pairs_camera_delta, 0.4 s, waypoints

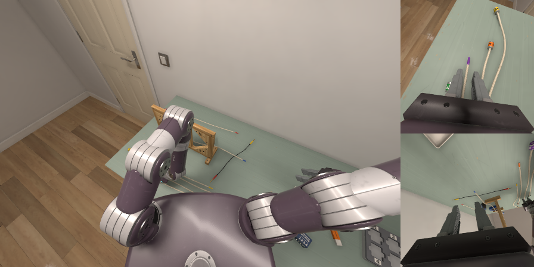R 446 182 629, -39 3 92, -79 50 -35, 36. L -238 227 819, -60 25 76, 36 -76 54, 24. Base. Head 0 54. Camera 822, 0 -59 -81

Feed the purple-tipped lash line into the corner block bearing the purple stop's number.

R: position x=+0 y=+0 z=+0 | L: position x=+0 y=+6 z=+8 | base forward=+0 left=+0 turn_left=+0.0
